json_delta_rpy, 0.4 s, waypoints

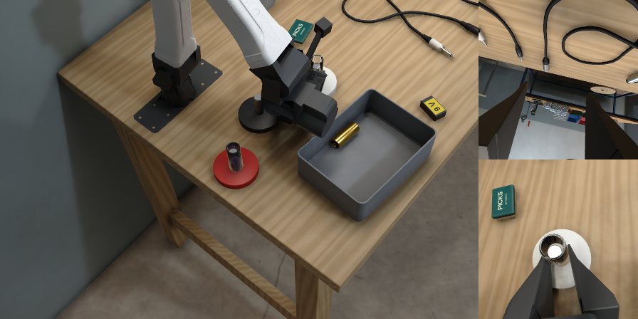R 266 -116 44, -18 68 -71, 97 25 -1, 24. L 300 311 116, 69 -11 -71, 8 99 -8, 75. Camera 720 -721 899, -42 35 -83, 74 67 -9

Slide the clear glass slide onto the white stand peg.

{"right": {"position": {"x": -0.2, "y": 0.1, "z": -0.4}, "grip": 0.56}, "left": {"position": {"x": 0.1, "y": 0.0, "z": 0.1}}}
